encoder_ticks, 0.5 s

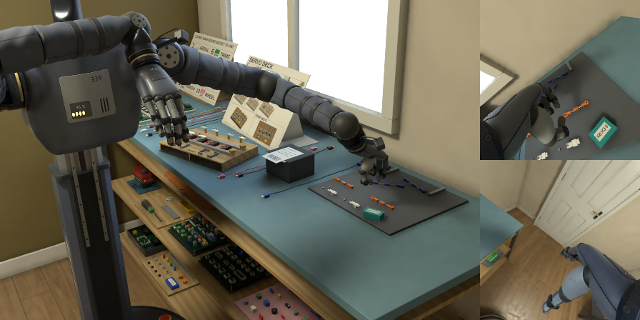R joints 113 8 -86 108 77 -96 100, 435 73 1168, 0 0 -100, 100 0 0, 96, tips 15 -12 123, 21 106 124, 4 106 125, -13 107 122, -28 104 102. L joints 21 68 -25 79 33 -85 96, 449 661 873, 0 1 -100, 5 -100 -1, 9, tips 18 -30 107, 18 -64 108, 6 -43 74, -10 -40 66, -21 -39 59. Torso joints 729. Base. Camera 1408 -343 1544, -79 47 -40, 53 85 -5
3333,2136,1068,3281,2928,954,3180,96,15,-12,123,21,106,124,4,106,125,-13,107,122,-28,104,102,2281,2822,1758,2943,2421,1080,3137,9,18,-30,107,18,-64,108,6,-43,74,-10,-40,66,-21,-39,59,729,0,0,2048

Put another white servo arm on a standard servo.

3333,2136,1068,3282,2928,954,3181,96,15,-12,123,21,106,124,4,106,125,-13,107,122,-28,104,102,2198,2843,1738,3056,2425,1089,3232,9,18,-30,107,18,-64,108,6,-44,74,-10,-40,67,-21,-39,59,729,0,0,2048
